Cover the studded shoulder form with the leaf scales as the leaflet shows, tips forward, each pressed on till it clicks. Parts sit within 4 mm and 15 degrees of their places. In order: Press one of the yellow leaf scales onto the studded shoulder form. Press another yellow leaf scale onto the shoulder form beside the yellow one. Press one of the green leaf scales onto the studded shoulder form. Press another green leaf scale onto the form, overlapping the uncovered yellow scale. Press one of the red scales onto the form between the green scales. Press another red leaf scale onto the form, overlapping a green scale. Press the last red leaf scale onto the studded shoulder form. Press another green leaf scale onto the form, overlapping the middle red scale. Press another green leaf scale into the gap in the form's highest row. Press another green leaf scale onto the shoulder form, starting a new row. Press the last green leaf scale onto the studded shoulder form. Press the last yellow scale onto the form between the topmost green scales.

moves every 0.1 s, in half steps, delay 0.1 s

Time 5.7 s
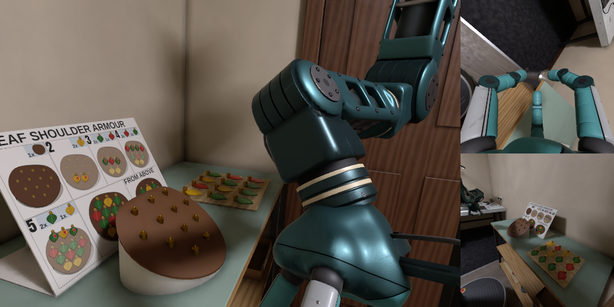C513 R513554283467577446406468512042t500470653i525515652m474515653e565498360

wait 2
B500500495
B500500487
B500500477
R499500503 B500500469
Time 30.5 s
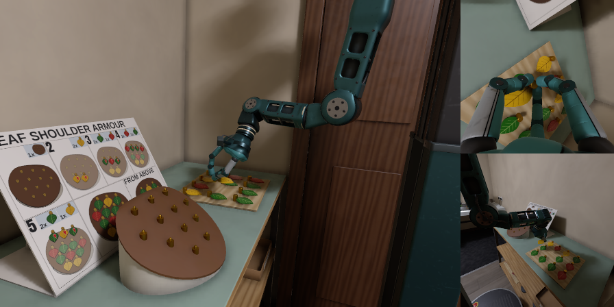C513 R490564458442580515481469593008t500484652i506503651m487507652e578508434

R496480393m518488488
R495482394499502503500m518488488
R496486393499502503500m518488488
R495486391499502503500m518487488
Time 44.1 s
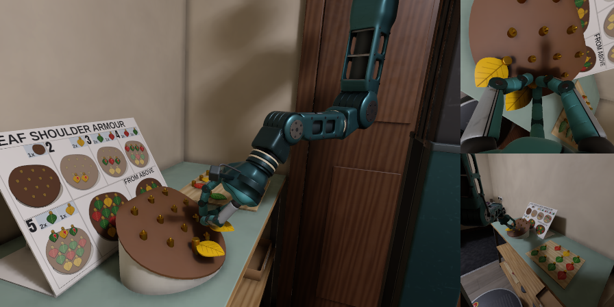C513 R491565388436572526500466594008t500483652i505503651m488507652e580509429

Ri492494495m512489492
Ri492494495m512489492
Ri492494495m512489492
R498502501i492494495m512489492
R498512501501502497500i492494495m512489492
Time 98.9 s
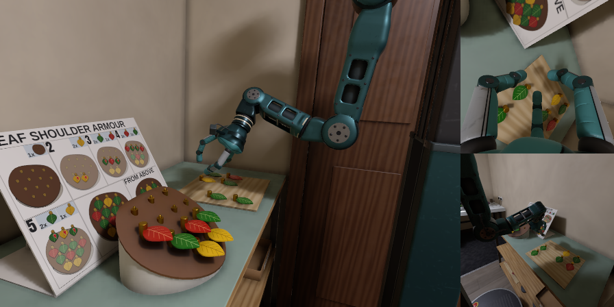C513 R486558463439577518488469594042t500470652i525515653m475515653e574523437

R525516607
R525518607501500497500
R527520605
R525520607
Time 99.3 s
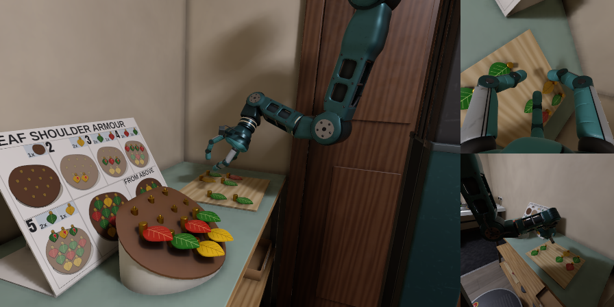C513 R491561485439578517487469594042t500470652i525515653m475515653e569521446

R524522605501500497500
R524522605
R526526604
R526528597
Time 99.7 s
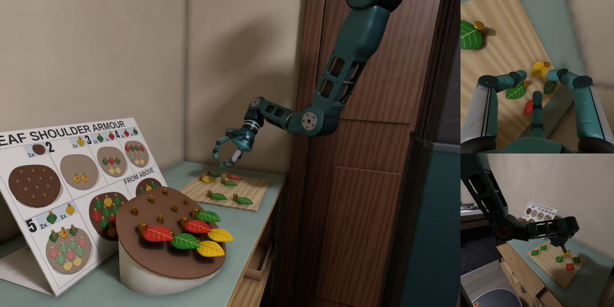C513 R497567509440578516486469594042t500470652i525515653m475515653e565517460

R522530587501500497500
R515532567
R510534546
R506530523
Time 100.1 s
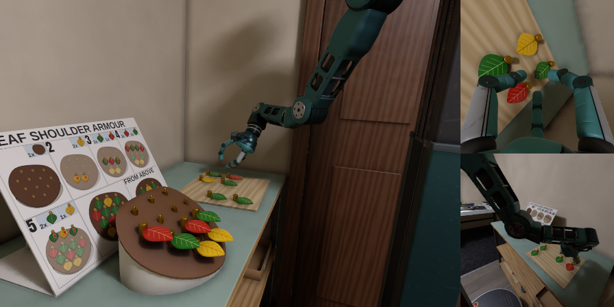C513 R501573523440579516485470594042t500470652i525515653m475515653e562510473

R503522508
hold
R502504499
hold
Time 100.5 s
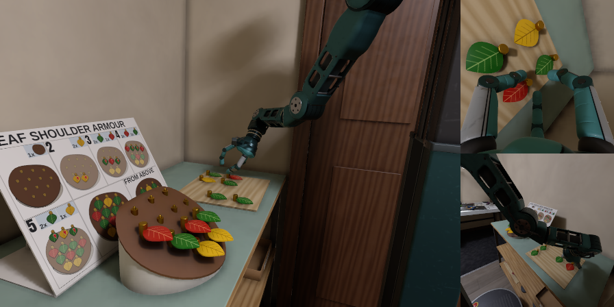C513 R501576525441579517486469594042t500470652i525515653m475515653e561509475

hold
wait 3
R500506500t500504500i495497500m504497500
R500514500
R498520501t500504500i495497500m505497500
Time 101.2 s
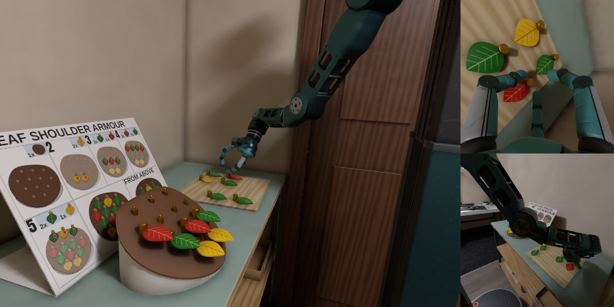C513 R502577525441579517486469594038t500472652i523513653m476514653e561509475

R498522501t500504501i495497500m505497500
R500520500t500504501i495497500m505497500
R500514500t500505500i495497500m505497500
Rt500506500i495497500m505497500
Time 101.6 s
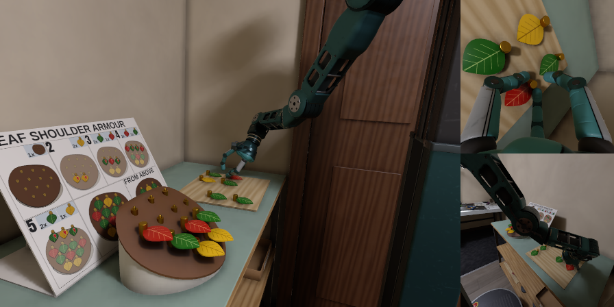C513 R501582525441579517486469594024t500478653i516510653m483510653e560508477

Rt500506500i495497500m505497500
Rt500506500i495497500m505497500
Rt500501499i494497499m501499499
Ri494497499
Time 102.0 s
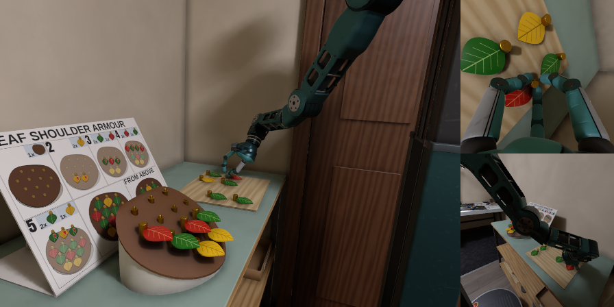C513 R501582525441579517486469594014t500483653i511507653m486508654e560507477

Rt500500499i495497499
Ri496497500
Rt500503499i497498498m504498498
Rt500510496i490494493m512493494
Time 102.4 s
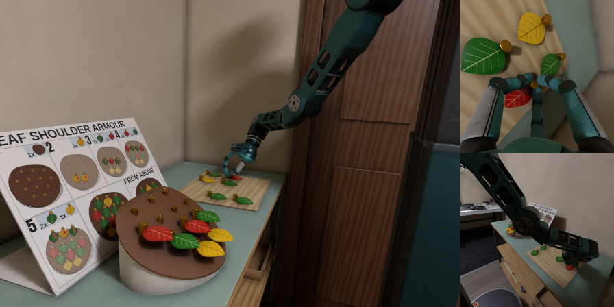C513 R501582525441579517486469594011t500482653i507504653m486508652e560507477

Rt500513494i487493490m515491491
Ri488493492
hold
Rm514491492
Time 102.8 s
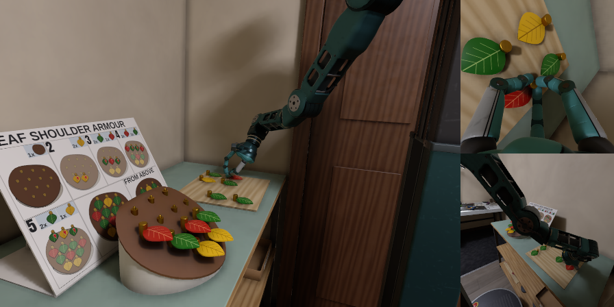C513 R501582525441579517486469594008t500484652i505503651m487507651e560507477

Rt500512494i488493492m514491492
R500498500t500513494m515491492
R500490500m515490491
R501478497t500513493i487493491m516490490
R497462485m516490490
